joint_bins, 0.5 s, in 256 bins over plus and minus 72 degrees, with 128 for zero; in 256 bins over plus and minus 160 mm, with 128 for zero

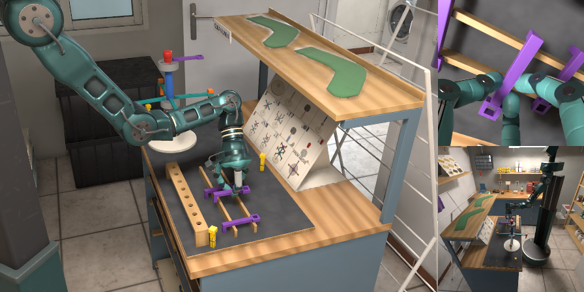R joints 32 27 68 -40 -104 -82, 411 -285 84, 0 0 -100, 73 68 0, 13, tips 0 -18 153, 11 6 152, -12 7 151. Torso joints 837. Base. Camera -533 -722 834, 77 39 -51, 46 -89 1

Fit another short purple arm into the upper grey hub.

119 162 69 157 115 200 0 128 128 128 129 127 128 128 128 128 128 128 128 128
